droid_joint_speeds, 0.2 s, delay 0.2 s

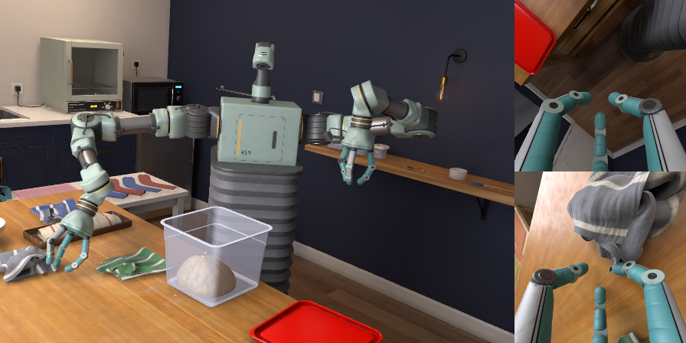R joints 76 78 -101 102 -156 63 71, 504 -562 934, 50 -33 -80, -59 55 -59, 41, tips 0 -29 146, 25 15 146, -25 14 146. L joints 110 53 -83 116 -116 125 -130, 424 244 1199, 7 -5 -100, -88 -48 -4, 30, tips 0 23 146, 20 -12 147, -20 -11 147. Torso joints 445. Base. Camera 1849 -193 1579, -96 11 -25, 9 99 9

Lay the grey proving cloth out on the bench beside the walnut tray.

[0.01, -0.05, 0.08, -0.14, 0.26, 0.14, 0.12, 0.83, 0.000, 0.022, -0.002, -0.017, -0.009, -0.009, 0.019, -0.013, -0.009, 0.00, 0.00, 0.00, 0.00, 0.00, 0.00, 0.00, 0.79, 0.000, 0.000, 0.000, 0.000, 0.000, 0.000, 0.000, 0.000, 0.000, 0.000, 0.000, 0.000, 0.00]
